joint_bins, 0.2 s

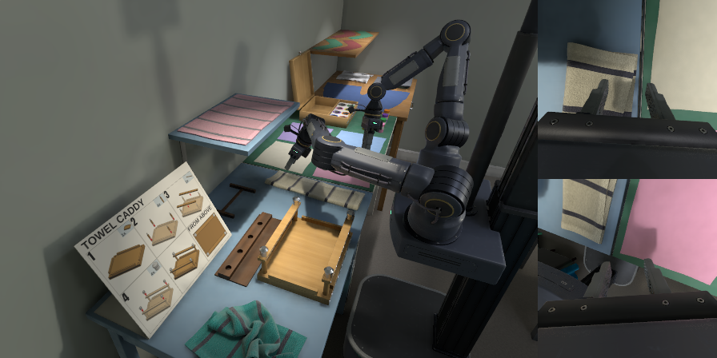R joints 52 13 43 125 -18 47 -18, 332 -241 162, -1 27 -96, 36 -89 -26, 46. L joints -9 90 60 56 -105 73 67, 622 -134 67, 42 -1 -91, -4 -100 -1, 52. Torso joints 502. Base. Camera 188 1044 794, 35 -76 -54, -91 -42 0

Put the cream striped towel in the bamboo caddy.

129 126 129 127 130 130 127 108 135 124 135 139 133 133 115 122 126 128 128 128
